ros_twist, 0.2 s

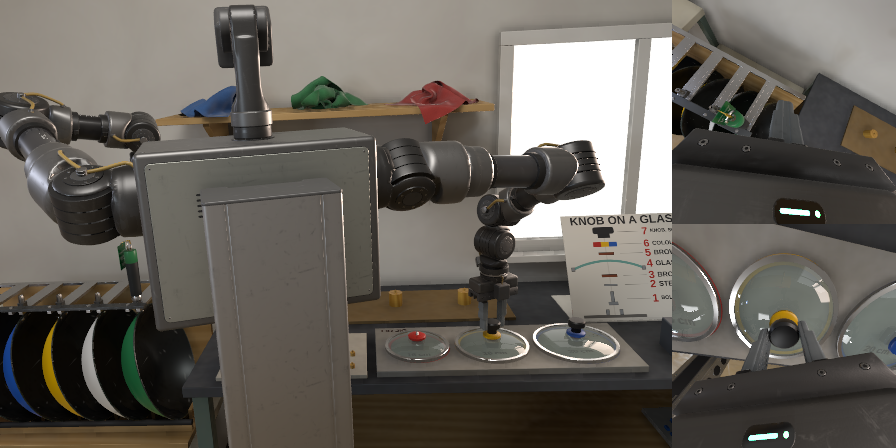R 301 -573 881, 0 0 -100, 11 -99 0, 39. L 632 201 1168, 70 1 -71, 1 -100 0, 0. Base. Camera -861 88 1497, 94 -22 -26, -24 -97 -5

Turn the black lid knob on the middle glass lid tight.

right_twist: {linear: {x: 0.003, y: 0.004, z: -0.001}, angular: {x: 0.00, y: -0.01, z: -2.00}}
right_gripper: {position: 0.000}
left_twist: {linear: {x: 0.000, y: 0.000, z: 0.000}, angular: {x: 0.00, y: 0.00, z: 0.00}}
left_gripper: {position: 0.000}
cmd_vel: {linear: {x: 0.000, y: 0.000}, angular: {z: 0.00}}
